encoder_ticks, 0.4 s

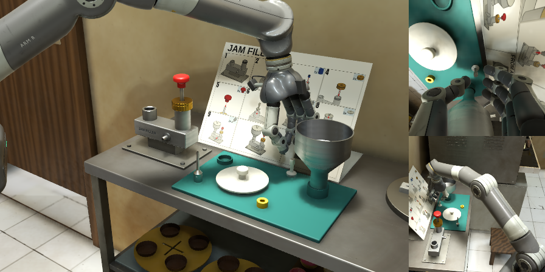R joints 7 51 -1 57 -30 74 -44, 801 -143 101, 13 -18 -98, 94 33 7, 26, tips 0 -26 176, 30 23 178, 0 23 178, -30 23 178. Torso joints 660. Base. Camera 261 -991 562, 32 85 -41, 93 -36 -1
2129,2630,2035,2699,1708,2894,1550,26,0,-26,176,30,23,178,0,23,178,-30,23,178,660,0,0,2048

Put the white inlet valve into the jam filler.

2133,2644,2037,2705,1714,2869,1560,26,0,-27,176,30,23,178,0,23,178,-30,23,178,660,0,0,2048
